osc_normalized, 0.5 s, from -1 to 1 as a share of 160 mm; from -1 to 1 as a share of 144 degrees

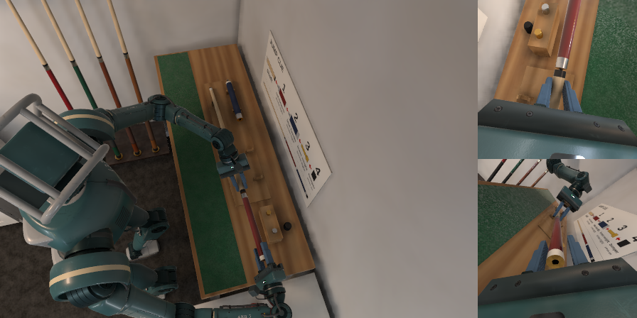R 517 -204 109, 0 99 -12, 41 11 90, 40. L 516 40 81, 22 -55 -81, -97 -3 -24, 21. Base. Camera 325 -412 1217, 16 44 -88, 97 -25 5

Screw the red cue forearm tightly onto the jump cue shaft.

[0.007, -0.009, -0.024, 0.008, -0.001, 0.000, 1.00, 0.000, 0.000, 0.000, 0.000, 0.000, 0.000, 1.00, 0.000, 0.000, 0.000]
